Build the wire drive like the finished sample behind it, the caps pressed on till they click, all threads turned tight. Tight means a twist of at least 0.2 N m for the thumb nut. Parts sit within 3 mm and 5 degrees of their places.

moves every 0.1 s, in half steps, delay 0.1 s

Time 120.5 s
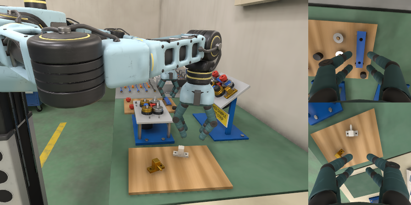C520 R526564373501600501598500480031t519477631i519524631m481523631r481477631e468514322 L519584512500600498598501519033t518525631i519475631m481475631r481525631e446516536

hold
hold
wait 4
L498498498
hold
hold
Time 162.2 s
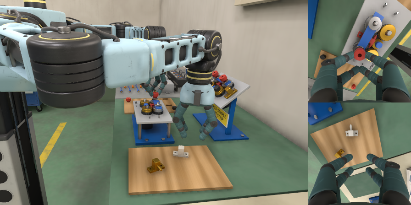C520 R526564372501600501598500480031t519477631i519524631m481523631r481477631e468514322 L499562454499600500413499450019t518518629i519483630m481494626r481505626e460509520

L520500503498642500500e506502490
L520500497498642500500e509502486
L518500493500642500500e511502482
L514498489500642498500e511500478
L513498484500642498500e511500478
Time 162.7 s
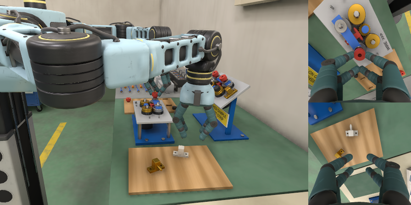C520 R526564372501600501598500480031t519477631i519524631m481523631r481477631e468514322 L504562454499600500415499553019t518518629i519483630m481494626r481505626e461509518

L507498482498642500500e511500478
L503500480498642500500e511500478
L499500480500642500500
L493498480500644498500
L489498482500642498500
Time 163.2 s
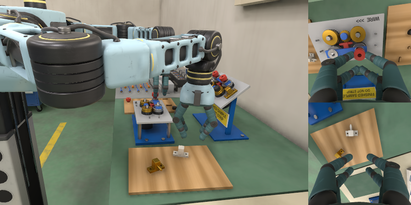C520 R526564372501600501598500480031t519477631i519524631m481523631r481477631e468514322 L506562449499600500519500598019t518517629i519482630m481494626r481505626e464509513

L485500483498642500500e504500492
L480500487498642500500e502498494
L478498491498642500500e500496500
L476498495500642498500
L474500499500642498500
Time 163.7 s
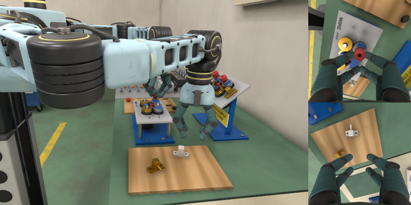C520 R526564372501600501598500480031t519477631i519524631m481523631r481477631e468514322 L503562446499600500592501539019t518517629i519482630m481494626r481505626e464509512

L474500505500642500500
L476500509500638500500
L482498511500616500500e496498512
L486498509498588500500t500487495i500521491m500510495r500491495e496496512
L490498508500552500500t500496499i500507498m500503499r500497499
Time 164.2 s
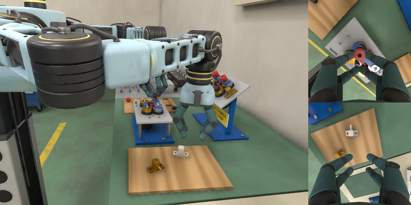C520 R526564372501600501598500480031t519477631i519524631m481523631r481477631e468514322 L498562446500600500580500440019t518517630i519482630m481494626r481505626e463509514

Lt500501500i500499500m500499500r500501500
L496500502500506500500t500502500i500498500m500498500r500502500
hold
hold
L498498502500496500500t500503500i500496500m500497500r500504500
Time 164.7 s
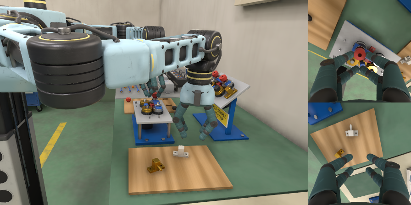C520 R526564372501600501598500480031t519477631i519524631m481523631r481477631e468514322 L497562447500600500564500424024t518520630i519480630m481492626r481508626e463509515

L500498500500476500500t500504500
L504498496500450500500i500498500m500497500
L510500494500414500500t500501501i500499501m500491503r500509503
L514500493500386500500t500500501i500499501m500489504r500511504
L518500495500368500500t500501501i500498501m500489504r500511504e507498486
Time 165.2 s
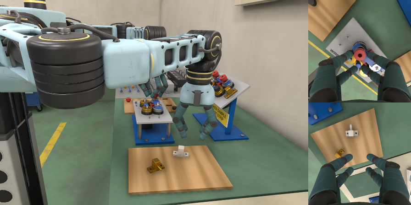C520 R526564372501600501598500480031t519477631i519524631m481523631r481477631e468514322 L499562446499600500587501451031t518524630i519477631m481486628r481514628e463509514

L520498499500360500500m500492502r500508502e504496488
L520498503500358500500i500499500m500495501r500505501e504496490
L518498509500358500500e504498494
L516500513502358500500e500500498
L515500519502358500500e500500502
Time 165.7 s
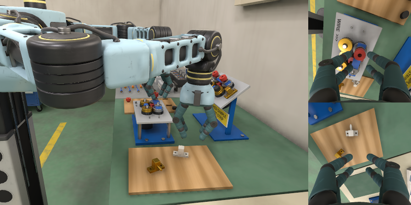C520 R526564372501600501598500480031t519477631i519524631m481523631r481477631e468514322 L504562446499600500579501561033t518525631i519475631m481476631r481524631e464509512

L511500520502358500500e498502506
L507498522500358498500e496500512
L501498524500358498500e493500516
L495498524500358500500e493500518
L491500524500358500500e493502518
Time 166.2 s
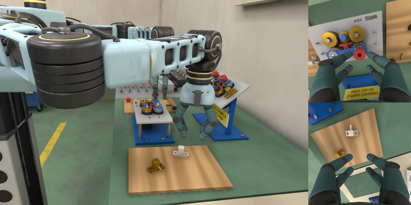C520 R526564372501600501598500480031t519477631i519524631m481523631r481477631e468514322 L506562451500600500483500598034t518525631i519475631m481476631r481524631e463509514

L487500522500358500500e491502518
L483500519500358500500e491502518
L479498515500358500500e491502518
L478498511500358500500e493500514
L476498507500358500500e494500512
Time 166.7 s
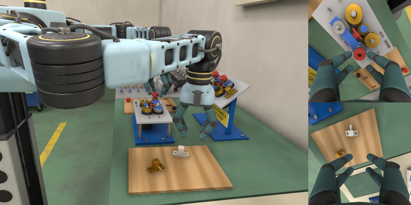C520 R526564372501600501598500480031t519477631i519524631m481523631r481477631e468514322 L502562454500600500405500531034t518525631i519475631m481476631r481524631e461509519

L474500501500360502500e496500508
L476500497500358502500
L476500491500358500500
L480498487500358500500t500497500i500503500m500503501r500497501
L483498483500358500500t500495499i500508498m500507499r500493499e506498492
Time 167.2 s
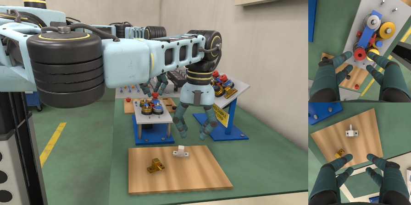C520 R526564372501600501598500480031t519477631i519524631m481523631r481477631e468514322 L498562453500600500428500430033t518524631i519476631m481476631r481524631e460509520

L487498483500362500500t500497500i500503500m500502500r500498500
L491500484500384500500t500493498i500510497m500510497r500490497
L494500488500412500500t500499501i500498501m500504501r500496501
L496500494500448500500t500501501m500503501
Li500497501m500502502r500498502
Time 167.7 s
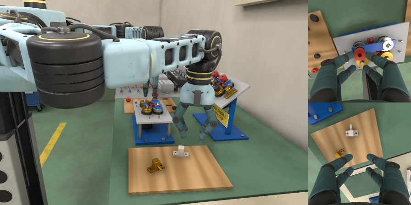C520 R526564372501600501598500480031t519477631i519524631m481523631r481477631e468514322 L496562450500600500501500400025t518520631i519479631m481484631r481516631e461509518

Lm500504500r500496500
Lt500494498i500507498m500506498r500494498
Lt500486496i500519494m500516493r500484493
L498498500t500499500i500505500m500501500r500499500
Lt500496499i500504499m500502500r500498500
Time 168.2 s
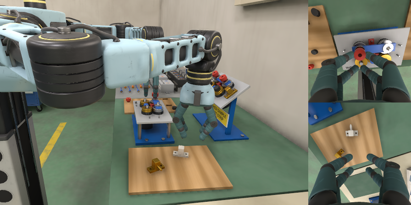C520 R526564372501600501598500480031t519477631i519524631m481523631r481477631e468514322 L496562450500600500504500400021t518519631i519482631m481493628r481507628e461509518

L498498502t500489496i500515494m500510496r500490496
Lt500482492i500526487m500521488r500479488
Lt500482492i500527487m500521488r500479488
Lt501481492i500528487m500520488r500479488
Lr500480488
hold
